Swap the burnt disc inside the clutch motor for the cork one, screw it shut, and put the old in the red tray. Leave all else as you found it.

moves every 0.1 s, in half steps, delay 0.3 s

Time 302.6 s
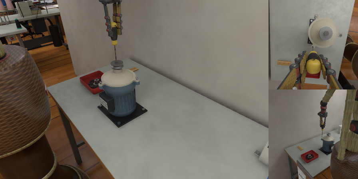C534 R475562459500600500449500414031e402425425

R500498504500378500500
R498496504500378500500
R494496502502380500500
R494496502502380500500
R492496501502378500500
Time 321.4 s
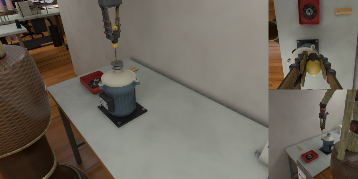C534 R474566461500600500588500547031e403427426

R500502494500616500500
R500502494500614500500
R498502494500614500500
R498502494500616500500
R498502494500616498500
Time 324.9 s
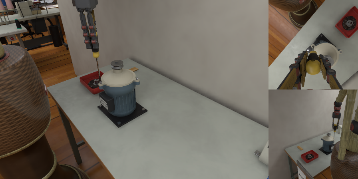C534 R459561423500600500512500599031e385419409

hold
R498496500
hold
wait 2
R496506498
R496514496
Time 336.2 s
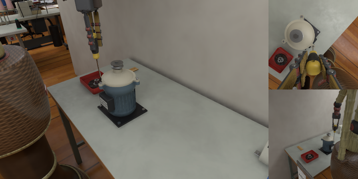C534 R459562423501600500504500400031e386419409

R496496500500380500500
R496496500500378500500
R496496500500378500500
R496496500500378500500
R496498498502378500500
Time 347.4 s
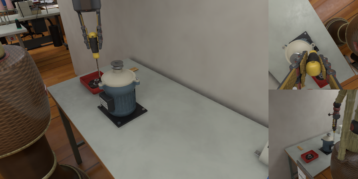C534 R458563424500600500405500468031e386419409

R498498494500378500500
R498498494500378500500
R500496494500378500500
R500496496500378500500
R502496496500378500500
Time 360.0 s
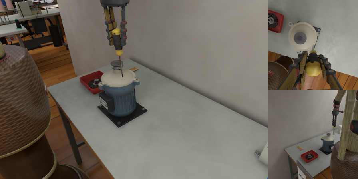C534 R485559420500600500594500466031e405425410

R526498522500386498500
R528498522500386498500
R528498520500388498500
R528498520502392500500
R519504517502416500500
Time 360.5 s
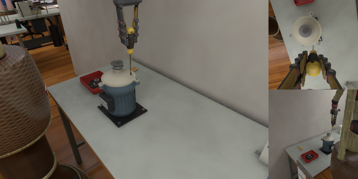C534 R495559424500600500578500562031e411428412

R513510511502444500500
R504508504500472498500
R500500500500490498500
R496494498
R496494498500500500500
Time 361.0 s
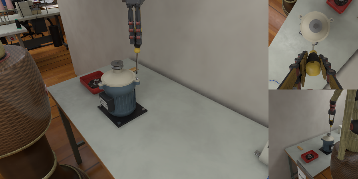C534 R501561428500600500517500599031e416431414

R498498498
R496506500
R494514500
R494520500
R496522498500506500500
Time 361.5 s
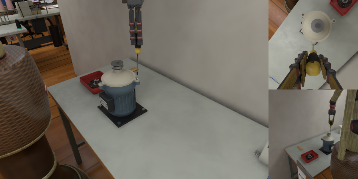C534 R501561428500600500515500599031e416431414

R496516496500544500500
R494506494500586500500
R491504493500610500500
R492504495500614502500
R492504495500616502500
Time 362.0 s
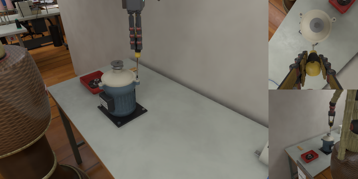C534 R500566428500600500534500594031e417432414

R492504497500616502500
R490504499500616500500
R488504499500614500500
R488504501500614500500
R490504501500614502500
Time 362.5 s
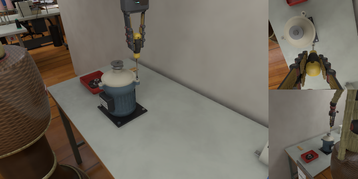C534 R499566427500600500598500522031e417432413

R492504503500616502500
R492504505500616502500
R492504505500616500500
R492504505500614500500
R494504504500614500500
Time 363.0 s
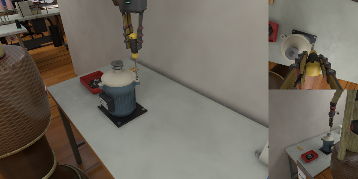C534 R498566427500600500570500429031e416432414

R496504504500616500500
R496504504500616500500
R498504504500614500500
R500504504500614500500
R500504502500616500500
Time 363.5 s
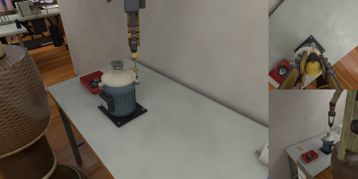C534 R497566429500600500477500403031e416432414

R500504502500616500500
R502504500500616500500
R502504500498614500500
R502504498498614500500
R502504498498614500500
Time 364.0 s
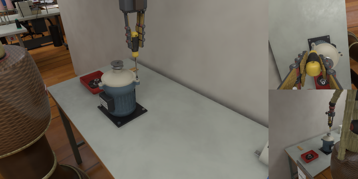C534 R498566430500600500405500468031e417432415

R502504496500616500500
R500504494500616500500
R500504494500608500500
R498504496500570500500
hold
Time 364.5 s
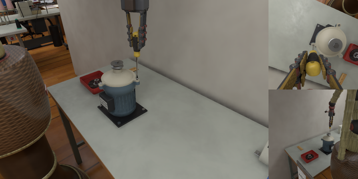C534 R500566430500600500422500563031e417433415

R496504498500506502500
hold
hold
R490504497
R488504495
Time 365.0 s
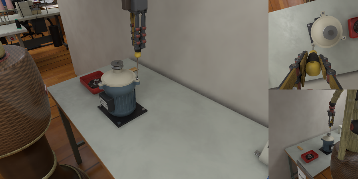C534 R500566429500600500454500589031e418433414

R486504495
R486504495498500502500
R488504495
hold
hold
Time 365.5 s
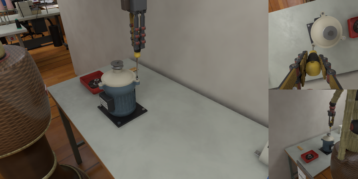C534 R499566429501600501455500589031e417432414

hold
R496492498498484502500
R498482500498464502500
R498476502500430500500
R496480500500400500500
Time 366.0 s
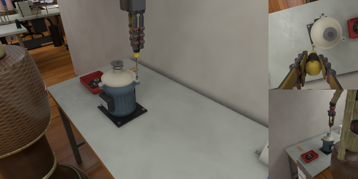C534 R498566429501600500451500587031e416432414

R494488498500384500500
R496492500500380500500
R498496500502378500500
R498496500502378500500
R496498498500380500500
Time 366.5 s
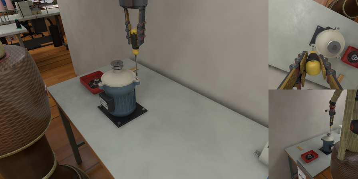C534 R498562429500600500402500522031e415431414

R496496498500380500500
R496496498500378500500
R498496498500378500500
R498496496500378500500
R498496498500380500500
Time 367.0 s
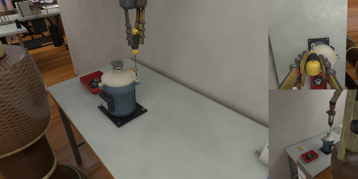C534 R498562429500600500434500424031e415430414

R498496498502380500500
R498498498500378500500
R498498498500378500500
R498496498500378500500
R498496498502378500500
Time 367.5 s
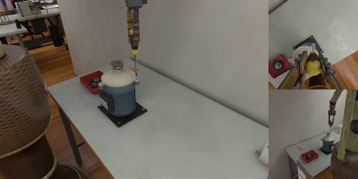C534 R498562428500600500535500406031e415431414

R500496498502378500500
R500496500500380500500
R500496500500380498500
R498496500500378498500
R498496500500386500500
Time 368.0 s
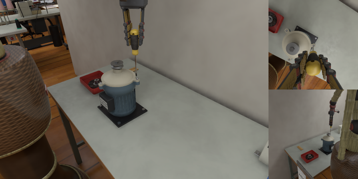C534 R498562428500600500597500476031e415431414

R498496500500426500500
R498496500500470500500
hold
hold
R496496502
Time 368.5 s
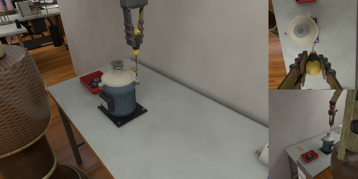C534 R499562428500600500581500558031e415431414

R494498504
hold
hold
hold
R498510500502514500500
R498524500500534500500
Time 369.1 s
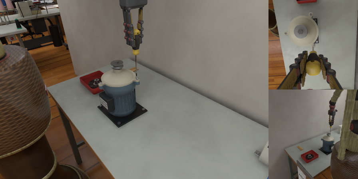C534 R498563429500600500581500559031e415431414

R498522498500568500500
R500508498500600500500
R498508498500618500500
R498508500500622500500
R498508498500622500500
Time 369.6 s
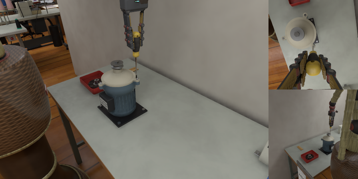C534 R499565429500600500596500529031e417432414

R496508498500622500500
R496508498500622500500
R496508498500622500500
R496508498500622500500
R496508496500622500500
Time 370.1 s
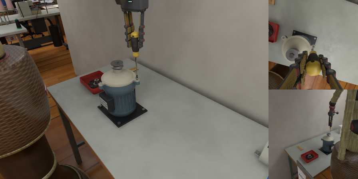C534 R499565429500600500571500430031e417432414

R494508498500622500500
R494508498500622500500
R494508498500622500500
R494508496500622500500
R494508498502622500500
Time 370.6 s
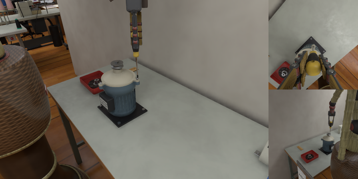C534 R499565429500600500472500404031e417432414

R494508498502624500500
R496508498500624500500
R496508498500622502500
R494508498500622500500
R492508499500622500500
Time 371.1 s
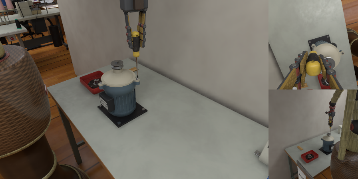C534 R499565429501600500402501480031e417432414

R492508499500622500500
R494506498500612502500
R494496498500560502500
R494488498500498502500
R496480498502438502500
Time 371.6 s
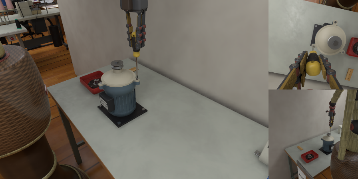C534 R499565429501600500428501569031e416432414

R498478498502400500500
R498486498502382500500
R498494498500378500500
R500496500500378500500
R500496500500380500500
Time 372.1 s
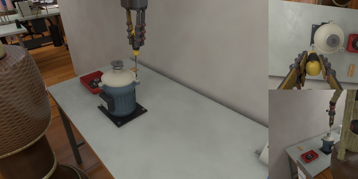C534 R499563429500600500420500560031e415431414

R498496500500380500500
R498496500502378500500
R498496500502378500500
R498496500502380500500
R498496500500380500500
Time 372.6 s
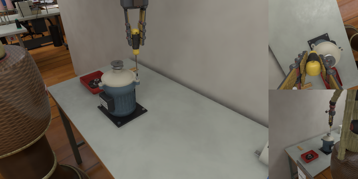C534 R499563429500600500414500449031e415431414

R498496500500378498500
R498498500500378498500
R496498500500378500500
R496496500500378500500
R498496500500378500500
